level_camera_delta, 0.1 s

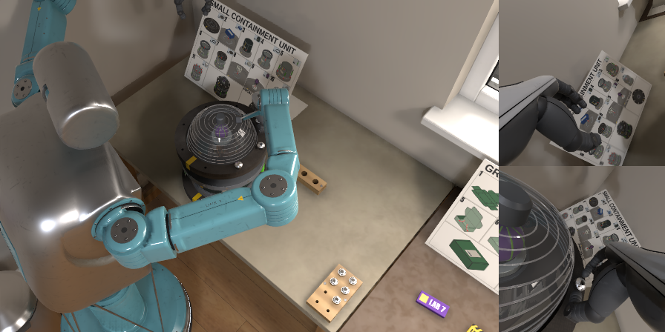R 31 1098 922, 0 100 0, -13 0 99, 18, tips 18 24 107, 17 67 108, 7 45 63. L -157 928 1186, 0 100 0, -94 0 -33, 49, tips 16 -15 124, 21 -79 125, 4 -79 125. Base. Camera 2050, 0 82 57, 100 0 0

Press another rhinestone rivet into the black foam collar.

R504479493500500500499t499502500i500500500m500499508 L500500500500500500501t500500500i500501500m500501500 B500500500
